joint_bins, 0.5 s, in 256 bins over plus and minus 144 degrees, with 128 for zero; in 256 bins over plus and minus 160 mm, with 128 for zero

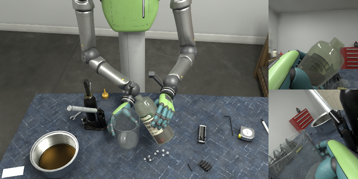R joints 10 3 -46 82 -66 -65 164, 574 -31 58, 90 31 -32, 33 -94 1, 96, tips 15 -19 120, 21 96 126, 4 94 126, -13 91 122, -28 89 109. L joints 10 15 -22 100 -5 -16 57, 625 82 179, 64 -58 -51, -73 -25 -63, 71, tips 16 -8 124, 20 -100 126, 4 -88 125, -13 -92 122, -28 -94 108. Camera 1311 42 1006, -73 -2 -69, -1 100 -2

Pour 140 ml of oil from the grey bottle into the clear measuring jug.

128 128 128 128 128 128 128 224 128 128 128 128 128 128 128 128 128 128 128 128 128 128 128 137 133 119 120 127 135 123 145 127 128 128 129 127 128 128 128 128 128 128 128 128 128 128
